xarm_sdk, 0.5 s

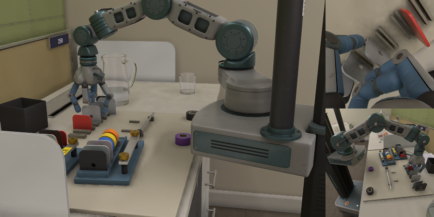R 659 -59 69, 1 0 -100, 95 32 1, 77, tips 0 -47 158, -17 0 123, 0 48 158, 22 0 94. Base. Camera -241 1024 480, 47 -84 -29, -87 -48 -1
arm.set_servo_cartesian([658.7, -58.8, 68.7, 179.7, 0.1, 108.5])
arm.set_gripper_position(406)
arm.move_thumb(0.0, -47.5, 157.5)
arm.move_index(-17.4, 0.0, 122.5)
arm.move_middle(0.0, 48.1, 158.1)
arm.move_ring(22.5, 0.0, 94.3)
base.move(0.0, 0.0, 0.0)

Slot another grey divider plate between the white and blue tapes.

arm.set_servo_cartesian([658.7, -58.9, 68.9, 179.7, 0.1, 108.5])
arm.set_gripper_position(273)
arm.move_thumb(0.0, -36.2, 156.8)
arm.move_index(-24.6, 0.0, 110.4)
arm.move_middle(0.0, 35.3, 155.1)
arm.move_ring(23.2, 0.0, 98.4)
